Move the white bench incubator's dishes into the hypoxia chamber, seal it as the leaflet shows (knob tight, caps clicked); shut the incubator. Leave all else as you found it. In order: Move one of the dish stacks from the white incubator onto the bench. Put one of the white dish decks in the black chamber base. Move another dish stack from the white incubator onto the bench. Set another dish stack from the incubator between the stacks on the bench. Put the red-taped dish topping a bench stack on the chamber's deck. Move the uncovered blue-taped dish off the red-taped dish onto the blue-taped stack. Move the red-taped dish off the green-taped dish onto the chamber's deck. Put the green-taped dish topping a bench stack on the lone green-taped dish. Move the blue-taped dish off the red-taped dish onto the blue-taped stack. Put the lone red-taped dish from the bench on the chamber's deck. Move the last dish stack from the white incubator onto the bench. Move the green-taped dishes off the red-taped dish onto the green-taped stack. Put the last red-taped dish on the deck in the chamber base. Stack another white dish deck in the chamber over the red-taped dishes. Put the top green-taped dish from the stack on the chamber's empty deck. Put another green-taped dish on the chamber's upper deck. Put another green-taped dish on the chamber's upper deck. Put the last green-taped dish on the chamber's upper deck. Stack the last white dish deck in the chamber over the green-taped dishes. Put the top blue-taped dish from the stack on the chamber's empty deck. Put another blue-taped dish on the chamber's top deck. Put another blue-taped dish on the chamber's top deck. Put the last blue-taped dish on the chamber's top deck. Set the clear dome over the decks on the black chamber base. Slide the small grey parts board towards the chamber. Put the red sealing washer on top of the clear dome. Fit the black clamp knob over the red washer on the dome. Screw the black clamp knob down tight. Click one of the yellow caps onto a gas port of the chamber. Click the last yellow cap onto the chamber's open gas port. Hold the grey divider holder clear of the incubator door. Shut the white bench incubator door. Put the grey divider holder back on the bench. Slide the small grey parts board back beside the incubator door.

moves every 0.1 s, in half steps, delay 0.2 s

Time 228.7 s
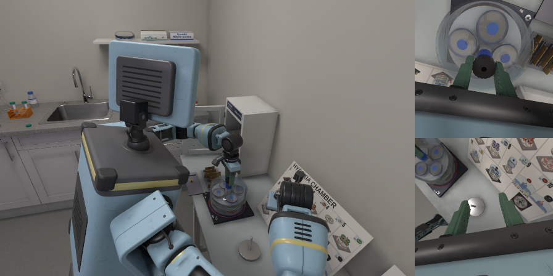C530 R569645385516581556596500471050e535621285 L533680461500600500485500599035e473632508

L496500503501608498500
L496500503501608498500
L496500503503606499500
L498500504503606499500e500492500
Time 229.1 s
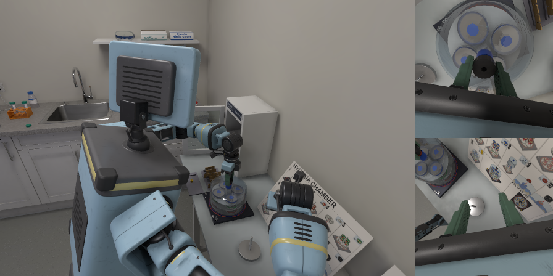C530 R569645385516581556596500471050e535621285 L533680461500600499569501573035e473631509

L498500504501608498500
L498500504501608498500
L498500504502608496500e496494503
L500500504502604496500
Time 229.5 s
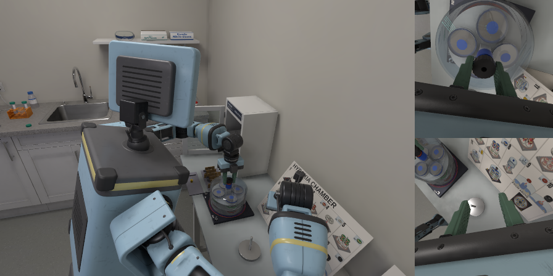C530 R569645385517581556596500471050e535621285 L533680461499600499599501513035e473630508

L500500504501580498500
L499500502501554498500
L499500497500476500500
hold
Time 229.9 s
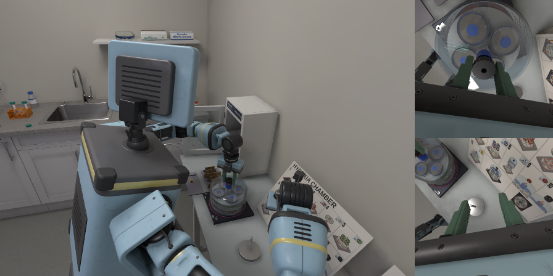C530 R569645385516581556596500471050e535620285 L533680461499600500587501450035e473630509

hold
hold
hold
L499496497500522500500
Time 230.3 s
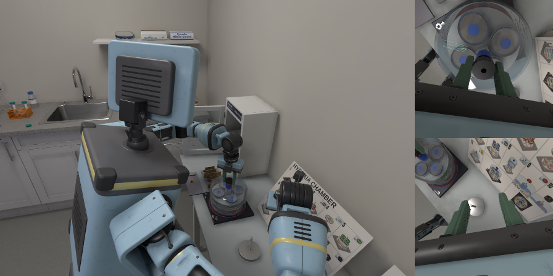C530 R569645385517581556596500471050e535620285 L533680461499600500593501463035e473630508

L497494496500544500500
L499494497498556499500e499490502
L498494499498554499500
L500494500501536498500
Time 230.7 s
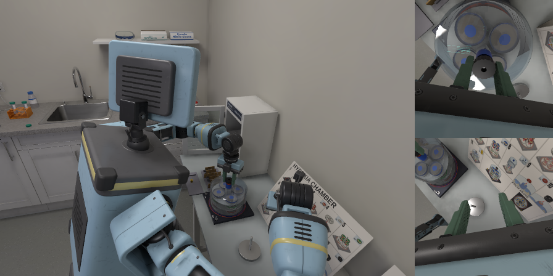C530 R569645385516581556596500471050e535620285 L532680461499600500581501441034e473630508

hold
hold
L500500500500500500500
hold
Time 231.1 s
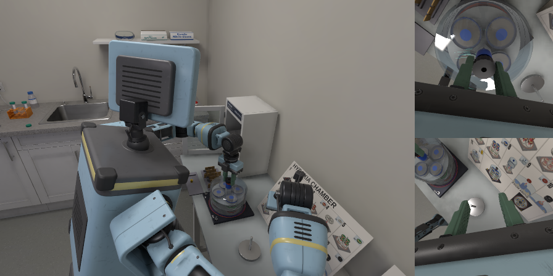C530 R569645385517581556596500471050e535620285 L532680461499600500571501430034e473629508

R500500500
hold
L500500500500500500514
hold
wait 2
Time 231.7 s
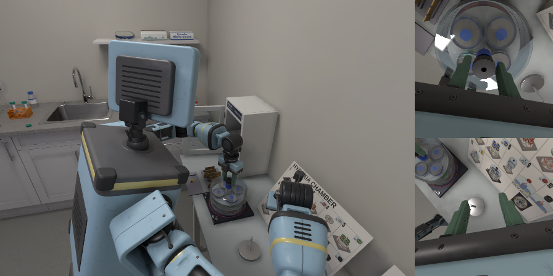C530 R569645385517581556596500471050e535620285 L532680461499600500571501430048e473629508

L500498500500500500496
L498482499501500498500
L497460501502496496500
L478452518504492495500
L454458540507486494495
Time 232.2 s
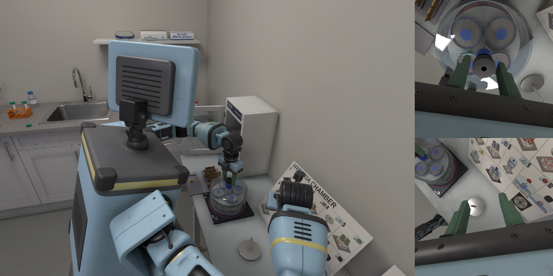C530 R569645385516581556596500471050e535620285 L532677461500600500572500430044e473627509

L433474559510484493500
L424488568510482493500
L421504569510482493500e419496559
L422516567510482493494e415500555
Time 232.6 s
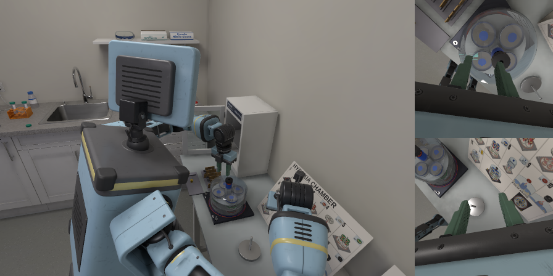C530 R569645385516581556596500471050e535620285 L519669472505600507580500439039e461624520

L426534564510482493500
L432552561511480494500
L440566553511482494500
L447576548511482496494
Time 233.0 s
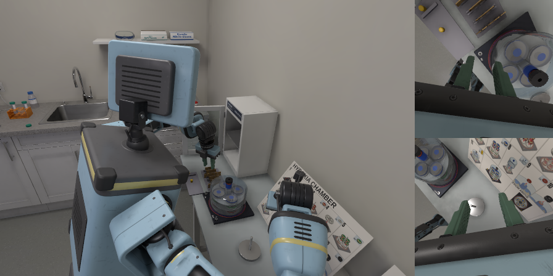C530 R569645385516581556596500471050e535620285 L503676486509598516587500451033e443627530

L450582545511482496500
L451582543511482496500
L454580540511484496500
L459576536511484496500
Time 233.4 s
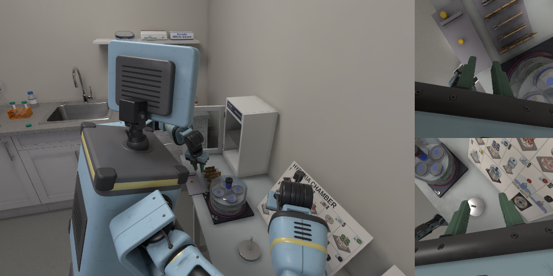C530 R569645385516581556596500471050e535620285 L492693495510596525593500463027e430635534

L467560529508488497500e470518503
L477540520505492498500
L489520510503496499500
L494506504502498501500
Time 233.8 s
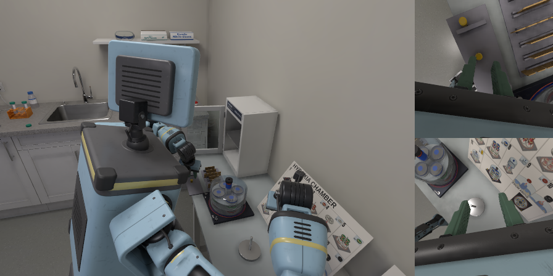C530 R569645385516581556596500471050e535621285 L485705501509595531596500471027e423640534

L499500502
hold
L501502498
L501512498
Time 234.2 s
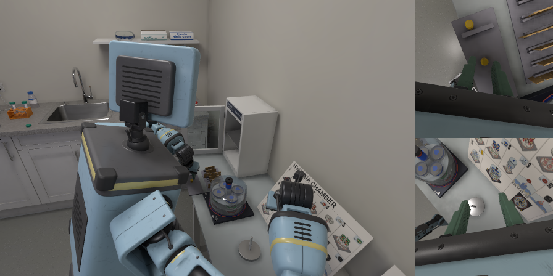C530 R569645385517581556596500471050e535620285 L484707502509594533596501472027e423640534

L503528499
L502530501
L500524500
L500514500
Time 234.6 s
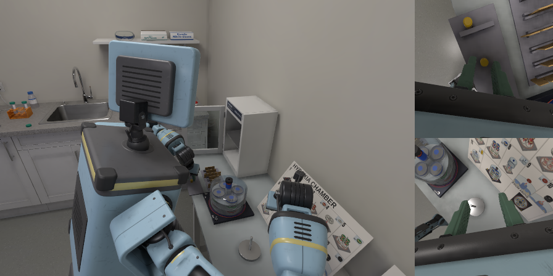C530 R569645385517581556596500471050e535621285 L484711502509594533596501472027e423642534

hold
hold
L500500500500500500480
hold
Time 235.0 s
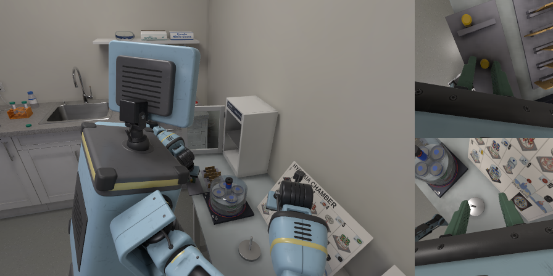C530 R569645385517581556596500471050e535620285 L484713502509594533596501472026e423643534

hold
hold
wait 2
L501486494500502500500
L501476483
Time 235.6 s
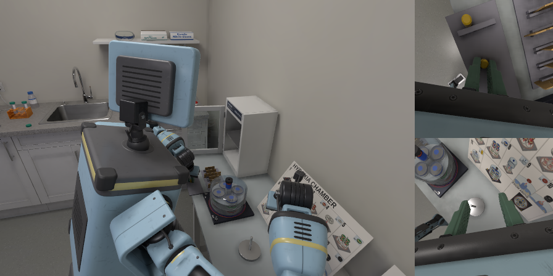C530 R569645385517581556596500471050e535620285 L484713502509594533596501472013e423643534

L507478457500504500500
L512488428500506500500
L516492410500508500500
L516492399500508500500
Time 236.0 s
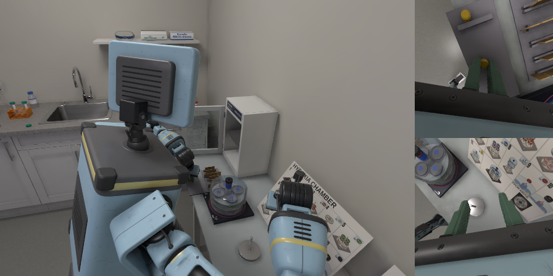C530 R569645385517581556596500471050e535620285 L485709496510594532595500470013e430644532

L519492398499508502500
L523492400499508502500e597514448
L530492404500508500500e604490443
L536492404500508500500e606472435
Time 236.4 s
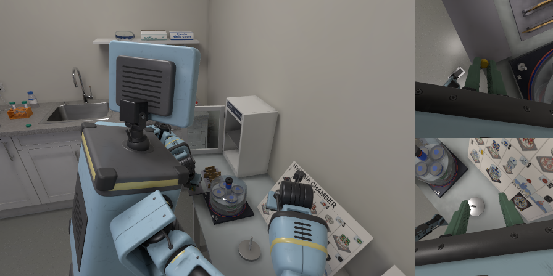C530 R569645385517581556596500471050e535620285 L489707474511594532593501464013e450649523

L543494408500508500500e598470429
L551492411500506500500e583484426
L557492416497506501500e571494425
L561490418498508499500e566474425
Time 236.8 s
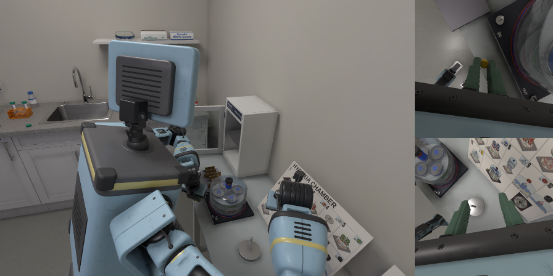C530 R569645385517581556596500471050e535620285 L498706454514594532591501459013e471644508

L560492424498508499500e557470425
L555492431500508500500
L540496448
L527496466498504499500
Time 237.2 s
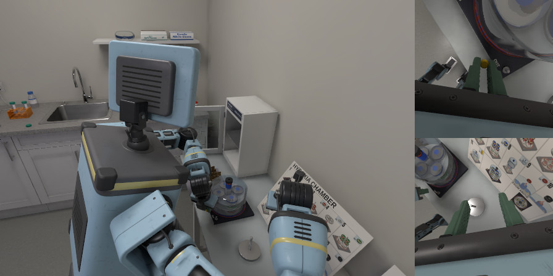C530 R569645385517581556596500471050e535620285 L511704437515594530589501455013e484640492

L512498484
hold
L500500500501500498500
hold
